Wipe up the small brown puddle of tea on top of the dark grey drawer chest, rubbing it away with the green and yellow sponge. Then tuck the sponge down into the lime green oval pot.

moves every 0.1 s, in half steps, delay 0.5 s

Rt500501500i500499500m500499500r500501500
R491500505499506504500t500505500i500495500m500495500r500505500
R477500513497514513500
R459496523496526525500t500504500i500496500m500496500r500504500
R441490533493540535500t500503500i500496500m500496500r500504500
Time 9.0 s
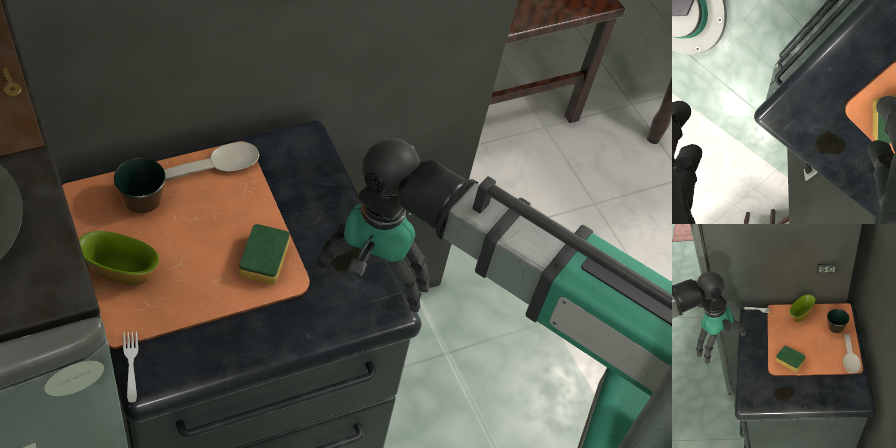C554 R534826467500600500408500540126t518426647i518574647m482574647r482426647e554764452

R431482545489550543500t500503500
R427472554486556547500i500499500m500499500r500501500
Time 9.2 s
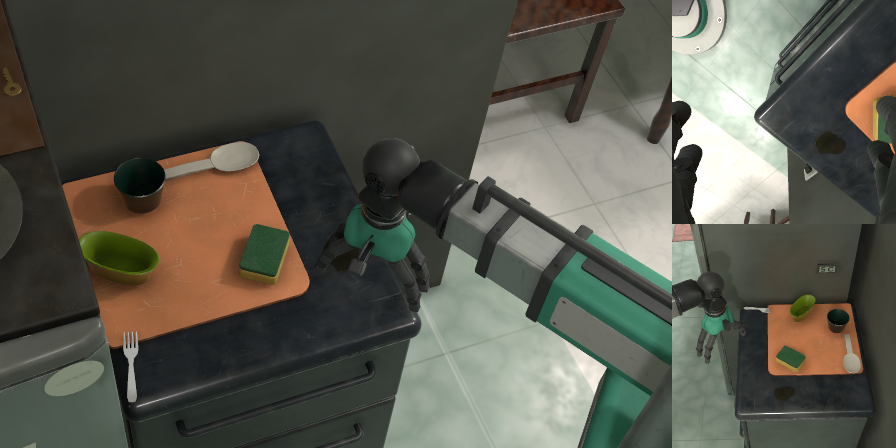C554 R534826467500600500409500541126t518427647i518573647m482573647r482427647e554764452

R429462564482560549500t500507502i500489502m500489502r500511502
R434454571479560550500t500501500i500499500m500499500r500501500
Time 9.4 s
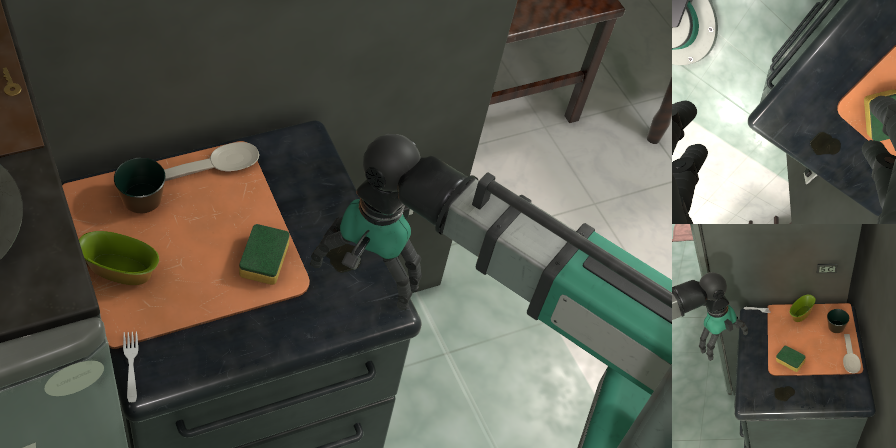C554 R531826469493600499412494547122t518431647i518569647m482569647r482431647e554764453

R442446577476560550500t500506501i500489502m500489502r500511502
R452438584475562551500t500497499i500502499m500502499r500498499
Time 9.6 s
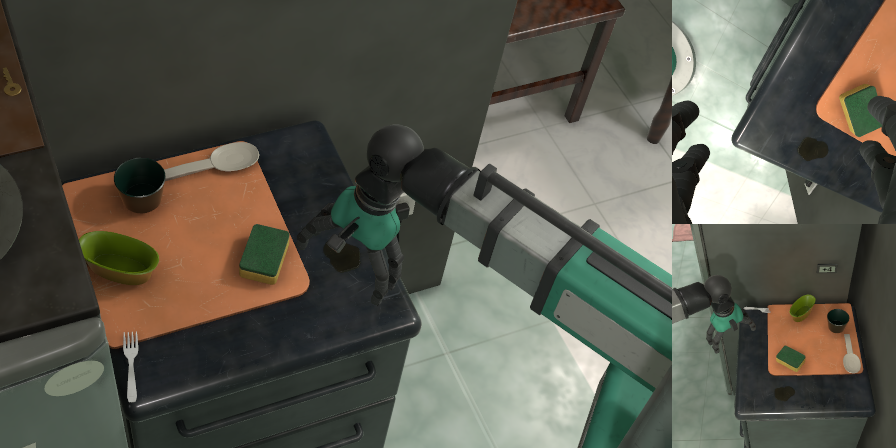C554 R523824473478598498423484562118t518433647i518567647m482567647r482433647e555764457

R465436584473558550500t500498499i500504499m500504499r500496499
R475440580473552545500i500507498m500507498r500493498
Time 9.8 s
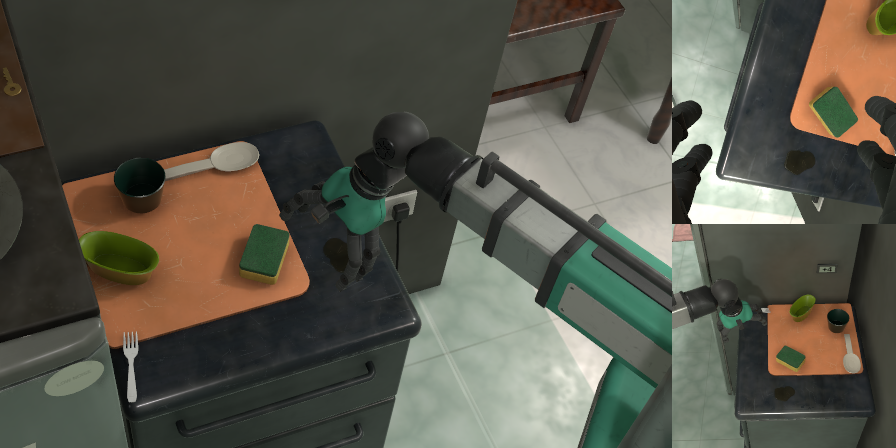C554 R514821479461592499442476578116t518434647i518566647m482566647r482434647e556764462

R485450567477540536500
R493464548485528526500
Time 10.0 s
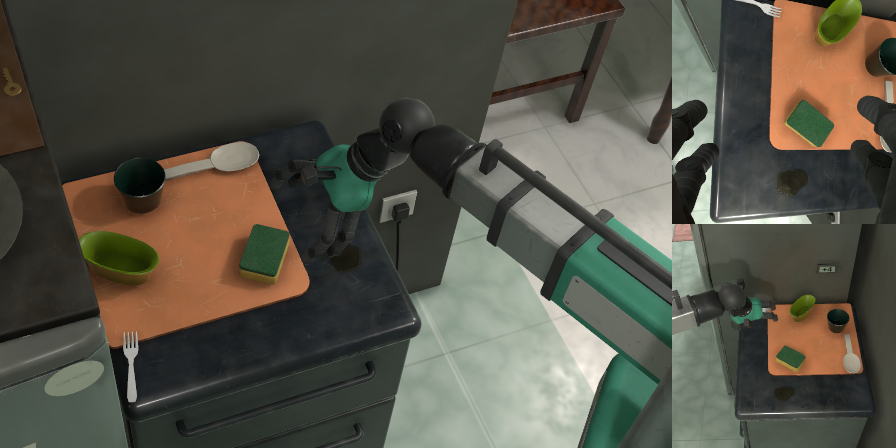C554 R507815487445583502466476591108t518437648i518561648m482561648r482439648e558764467

R497478526490516515500
hold
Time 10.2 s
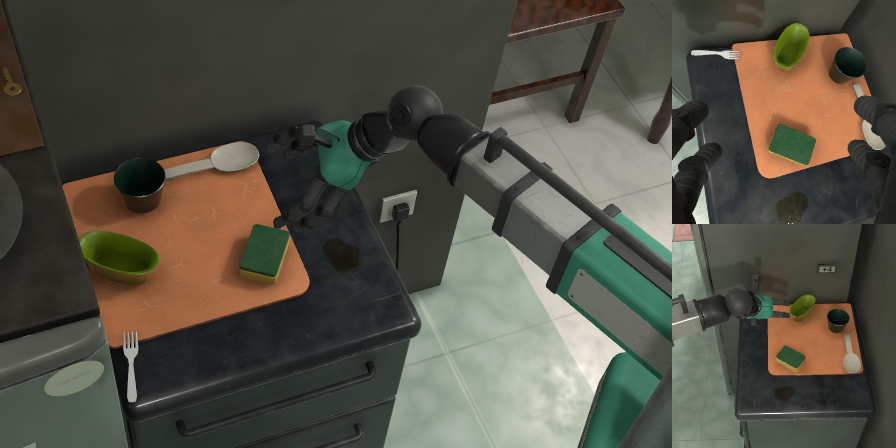C554 R501808497431572508493482598106t518437648i518559648m482559648r482441648e560764472

hold
hold
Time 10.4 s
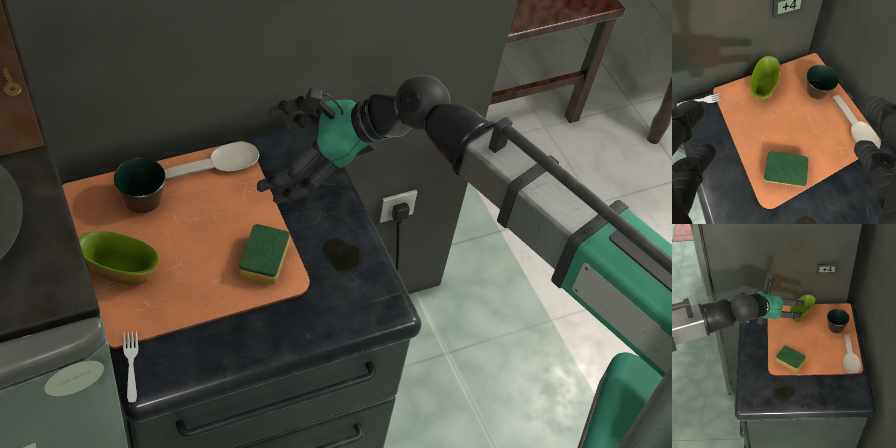C554 R499802506423562515513493599113t518435647i518564647m482564647r482436647e562764477

R500502500
R500508500e500510500
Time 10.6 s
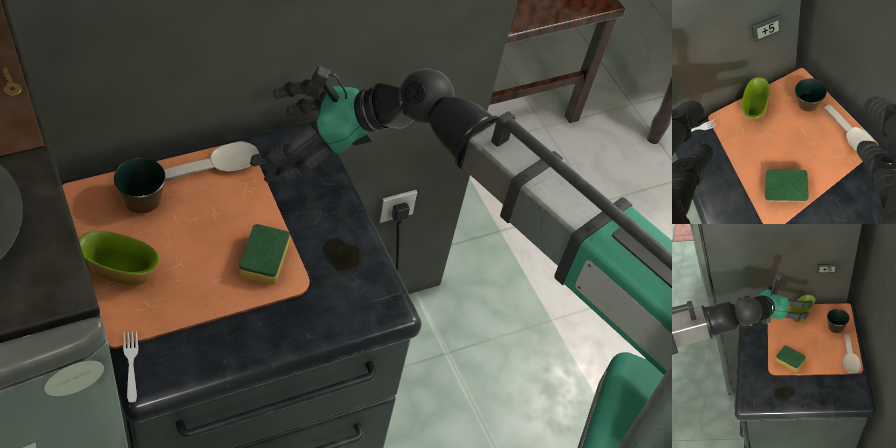C554 R498799510419556518522499598114t518435647i518565647m482565647r482435647e563764479

R500518500e501520498
R500528500e501530498
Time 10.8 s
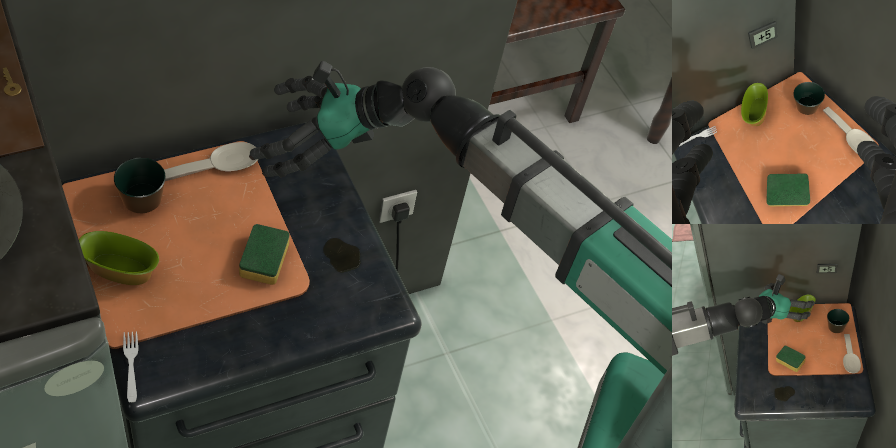C554 R498798511419555519523501597114t518435647i518565647m482565647r482435647e564764480

R500536500e500536500
R500544500e498540499
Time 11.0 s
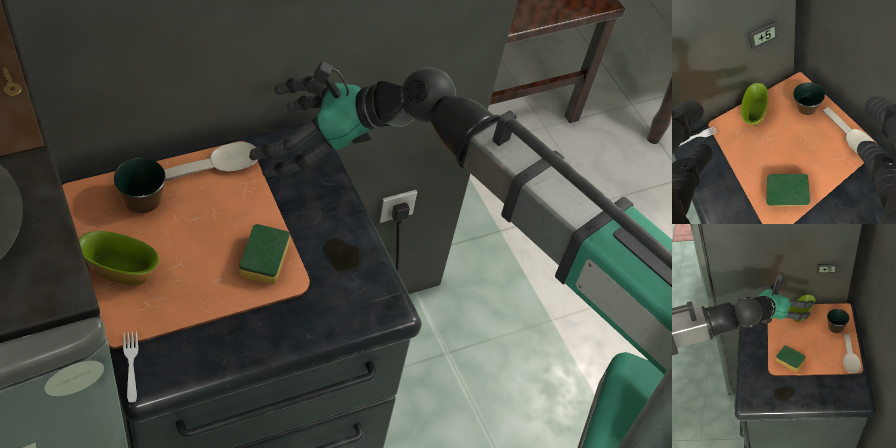C554 R498798511419555519523500597114t518435647i518565647m482565647r482435647e564764480

R500550500e497542500
R500554500e494544501
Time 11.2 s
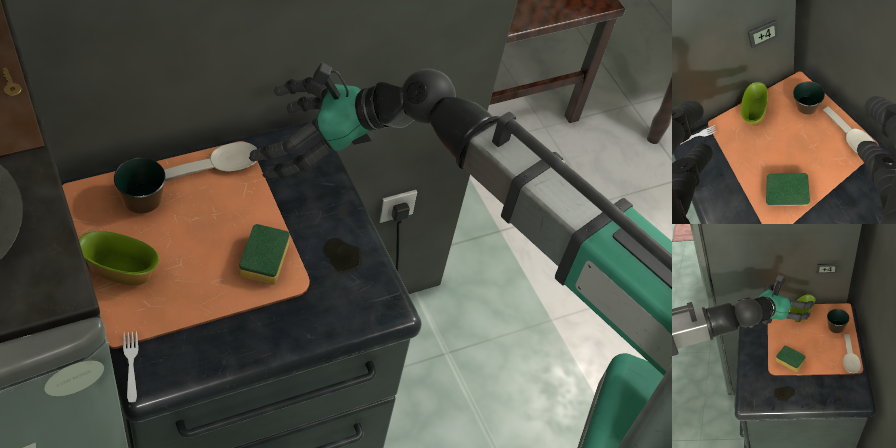C554 R498799511419555519523500597114t518435647i518565647m482565647r482435647e564765480

R500552500e497542500
R500550500e497542500
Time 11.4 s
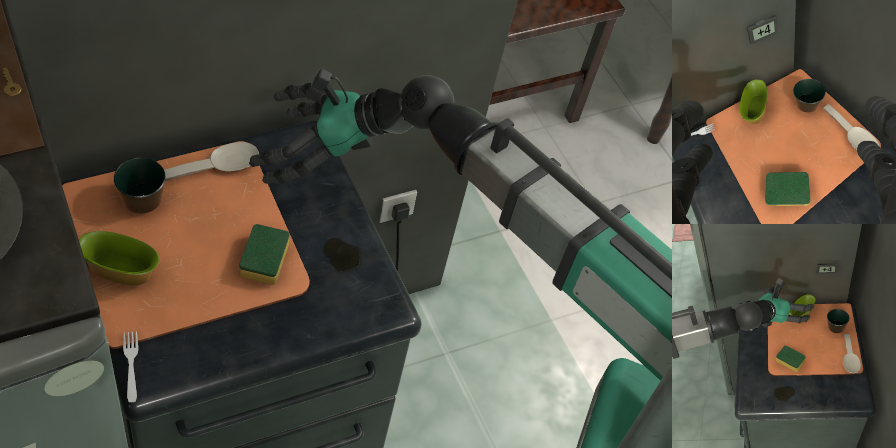C554 R498803511419555519523500597114t518435647i518565647m482565647r482435647e564768480

R500548500e498542499
R500550500e498542499
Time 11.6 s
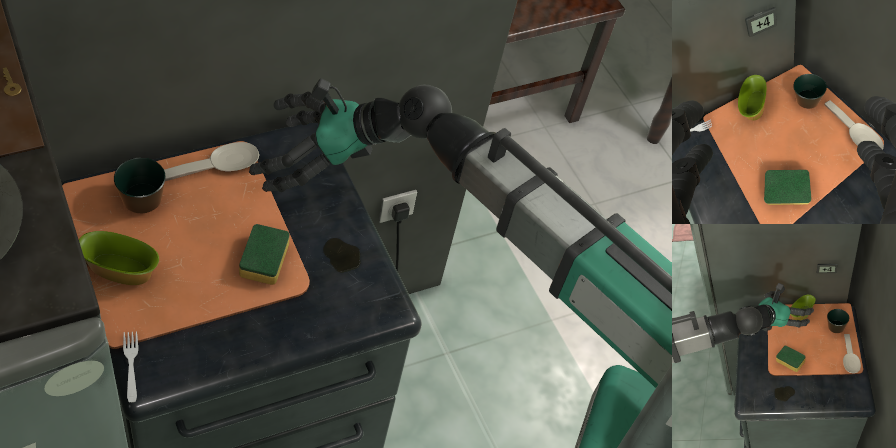C554 R498808511419556519523500597114t518435647i518565647m482565647r482435647e564772480

R500550500e498542499
R499550502e500542500
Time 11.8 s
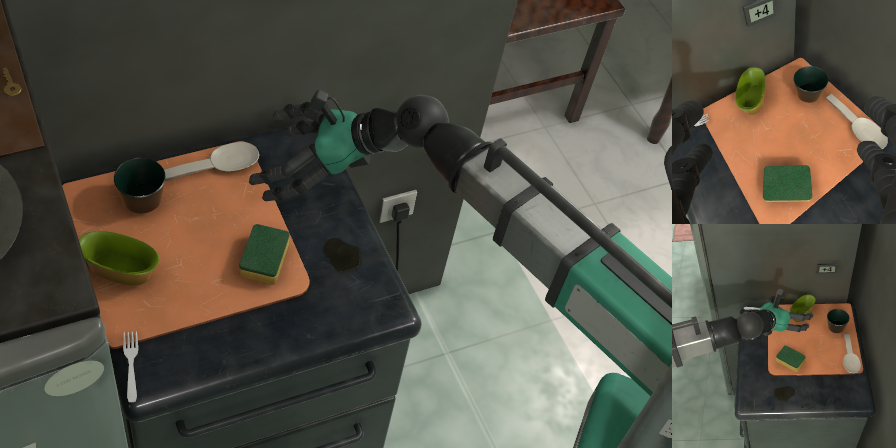C554 R498813511420556519523500597114t518435647i518565647m482565647r482435647e563777480

R500548500e500542500
R500548500e500542500
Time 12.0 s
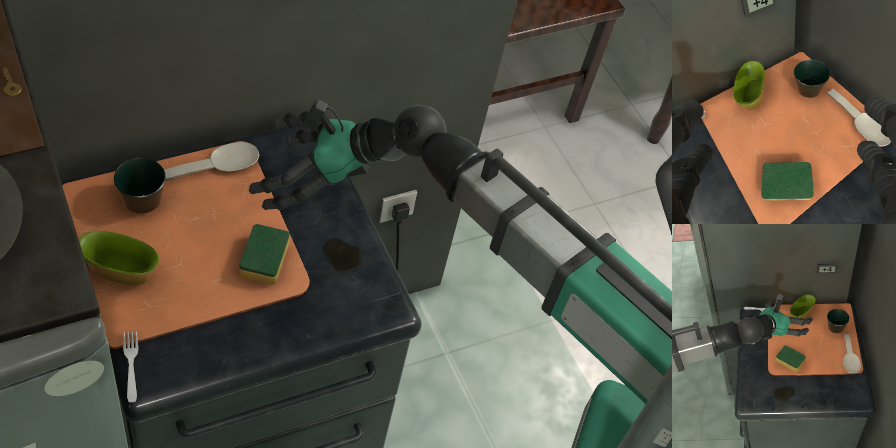C554 R498819511420557519523500597114t518435647i518565647m482565647r482435647e563783480

R500548500e500542500
R500550500e500542500
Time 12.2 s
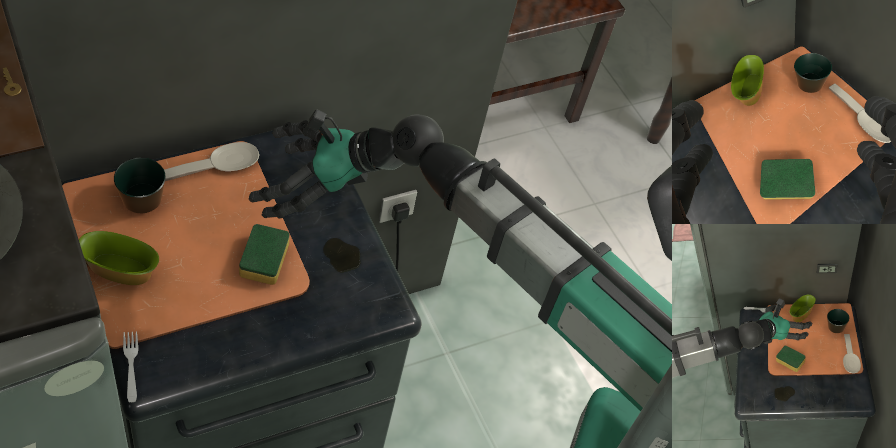C554 R498824511420557519523500597114t518435647i518565647m482565647r482435647e563787480

R500548500e500542500
R500550500e498542499
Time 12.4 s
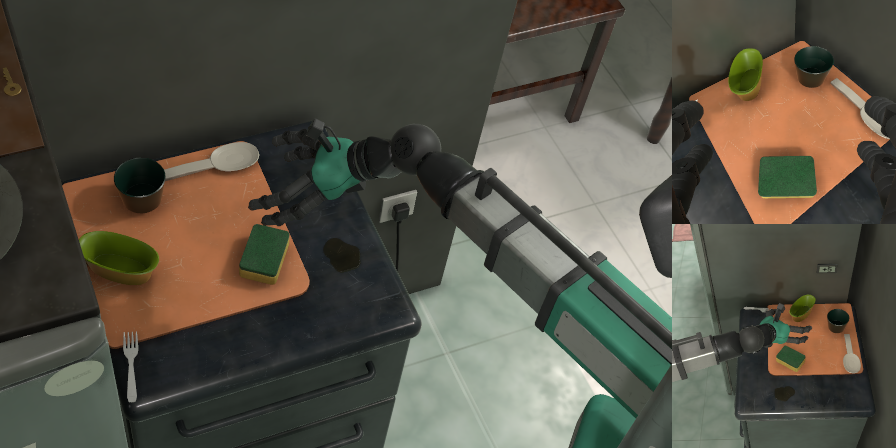C554 R498829511420557519523500597114t518435647i518565647m482565647r482435647e563792480

R502548501e500542500
R500548500e500542500
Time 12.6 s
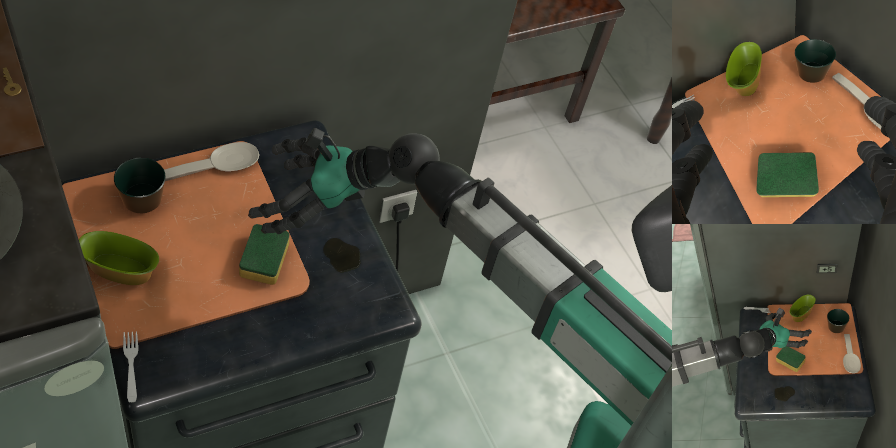C554 R498834511420557519523500597114t518435647i518565647m482565647r482435647e563797480

R500548500e498542499
R500550500e498542499
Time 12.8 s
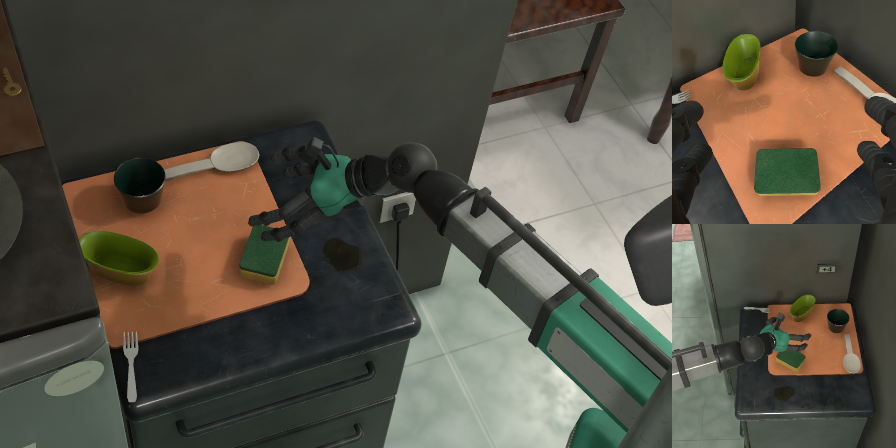C554 R498839511420557519523500597114t518435647i518565647m482565647r482435647e563803480

R500550500e498542499
R500548500e498542499
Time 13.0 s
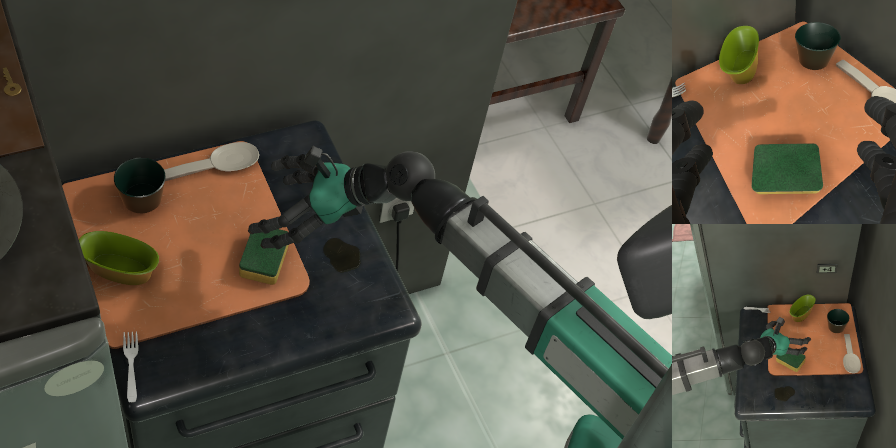C554 R498844511420557519523500597114t518435647i518565647m482565647r482435647e563807480

R500546500e501542498
R500542500e501542498
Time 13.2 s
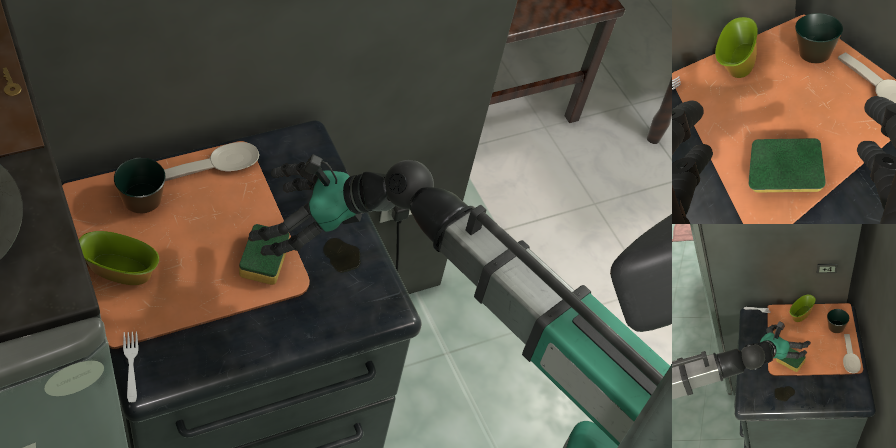C554 R498848511420557519523500597114t518435647i518565647m482565647r482435647e563812480

R500534500e504540498
R500522500e503526500
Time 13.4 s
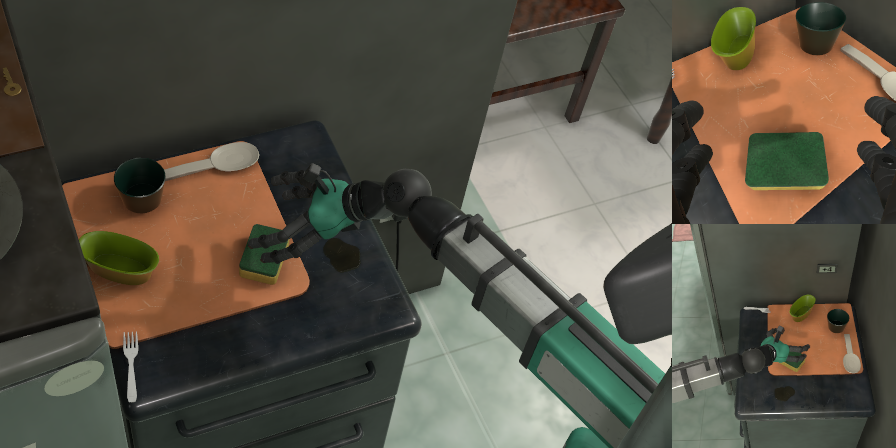C554 R498854511420557519523500597114t518435647i518565647m482565647r482435647e563818480

R500512500e501512498
hold
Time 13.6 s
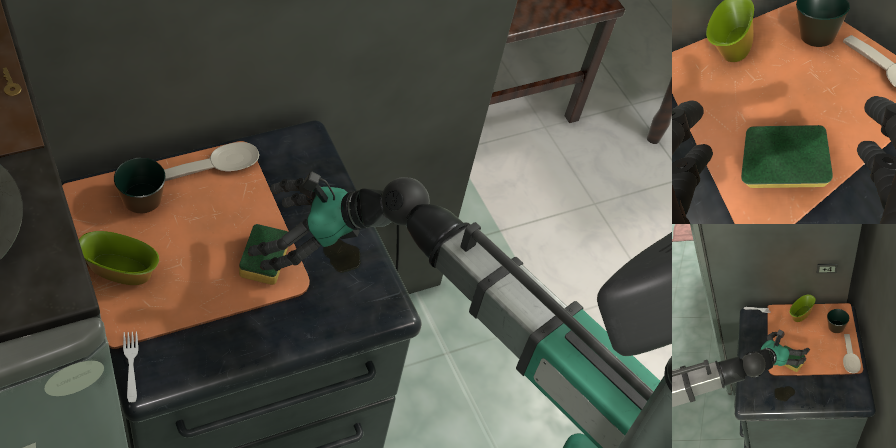C554 R498858511420556519523500597114t518435647i518565647m482565647r482435647e563822480

hold
hold
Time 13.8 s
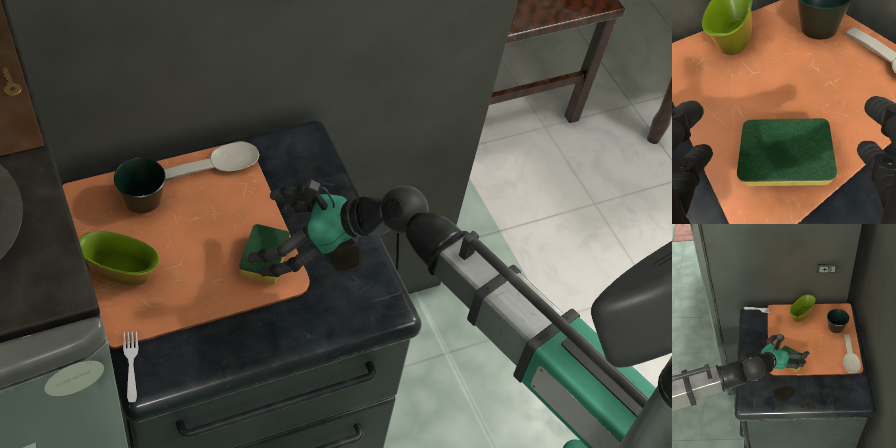C554 R498863511419556519523500597114t518435647i518565647m482565647r482435647e563828480

hold
R500508500501500496500
